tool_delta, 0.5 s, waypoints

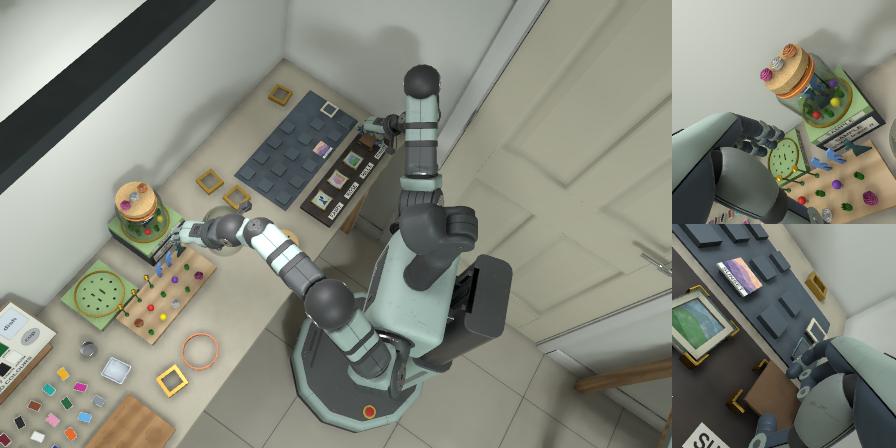R 312 1492 937, 1 100 0, -83 1 56, 26, tips 13 13 91, 13 66 91, 5 37 55, -8 35 48. L -156 1259 475, 0 100 0, 96 0 -28, 81, tips 13 10 103, 18 -89 104, 3 -89 105, -11 -90 102. Base. Camera 1526, 13 91 39, 99 -14 0

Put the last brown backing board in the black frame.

R500500506500500500485t500504499i500495499m500500500r500500500 L500500500 B500500500
